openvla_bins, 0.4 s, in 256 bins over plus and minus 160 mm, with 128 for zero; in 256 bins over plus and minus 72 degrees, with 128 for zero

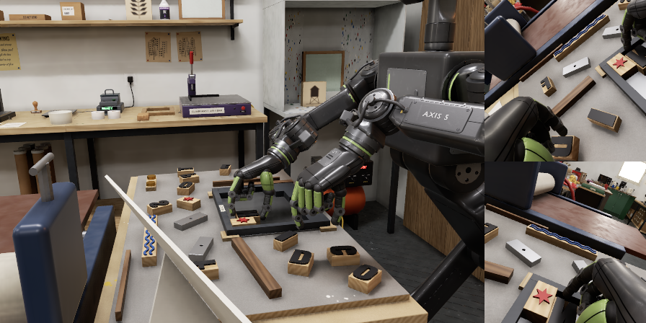R 12 111 914, -14 98 -12, -97 -16 -19, 34, tips 15 13 124, 15 80 125, 6 44 69, -10 42 59, -22 40 54. L 138 107 756, 2 96 27, 98 -7 18, 34, tips 15 -13 124, 15 -80 125, 6 -43 74, -10 -40 66, -21 -39 60. Base. Camera 386, -2 -97 -26

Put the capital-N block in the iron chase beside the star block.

115 129 125 128 128 129 90 128 128 128 128 128 128 128 128 129 128 127 131 128 127 130 128 128 128 128 128 128 90 128 128 128 128 128 128 128 128 128 128 128 128 128 128 128 128 128 128
